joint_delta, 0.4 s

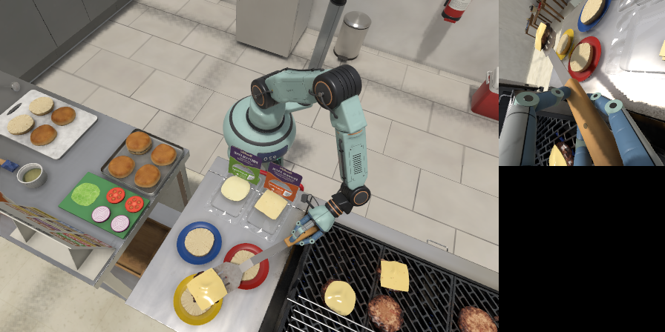R joints -11 38 107 107 -64 144, 515 -114 96, 17 -83 -52, -14 51 -85, 13, tips 0 -28 145, 4 7 147, -5 6 146. Torso joints 317. Base. Camera 790 -442 1121, -49 24 -84, 35 93 5

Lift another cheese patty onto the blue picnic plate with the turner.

R545518476465508493532t500514496i460480457m542477451 B500500500
